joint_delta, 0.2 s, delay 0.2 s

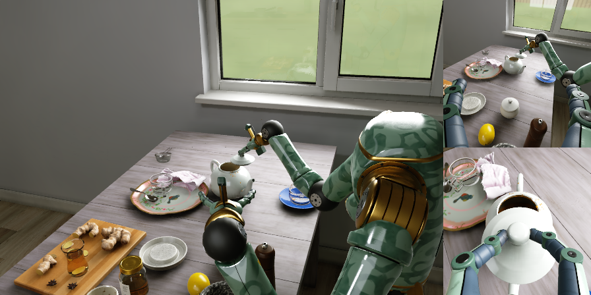R joints 33 10 29 99 -2 -79 85, 483 -403 188, 67 -35 -66, -46 -89 0, 15, tips 0 -12 96, 0 14 96. L joints 20 39 20 127 -68 76 -117, 333 158 375, 32 -94 -13, -95 -32 2, 83, tips 0 50 96, 0 -49 97. Torso joints 376. Camera 88 799 786, 33 -85 -41, -94 -35 -5

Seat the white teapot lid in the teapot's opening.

R580536493301500614497485t500511495i500483493 L499500501501500500500500
